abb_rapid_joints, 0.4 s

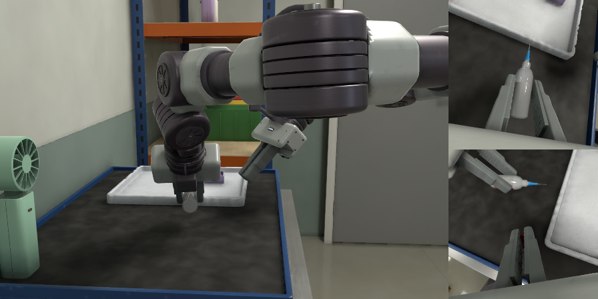R joints 78 -13 -77 78 -57 -23 -91, 469 330 69, 19 67 -72, 97 -23 4, 6. L joints 112 90 -117 102 -47 17 -109, 490 441 50, 51 -43 -75, -62 -79 3, 26. Torso joints 763. Camera -182 924 308, 75 -63 -20, -64 -76 0
T_ROB_R: MoveAbsJ [78.3,-13.4,-76.5,78.3,-57.4,-22.7,-91.0], vmax, fine, tool0;
T_ROB_R: g_MoveTo 6.3;
T_ROB_L: MoveAbsJ [112.5,89.5,-117.3,102.4,-47.1,16.7,-109.1], vmax, fine, tool0;
T_ROB_L: g_MoveTo 25.6;
Set_torso [762.6];

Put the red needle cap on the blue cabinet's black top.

T_ROB_R: MoveAbsJ [71.7,-15.6,-81.4,76.7,-50.1,-28.3,-91.0], vmax, fine, tool0;
T_ROB_R: g_MoveTo 0.0;
T_ROB_L: MoveAbsJ [107.2,89.7,-120.3,101.5,-39.4,14.9,-109.8], vmax, fine, tool0;
T_ROB_L: g_MoveTo 0.0;
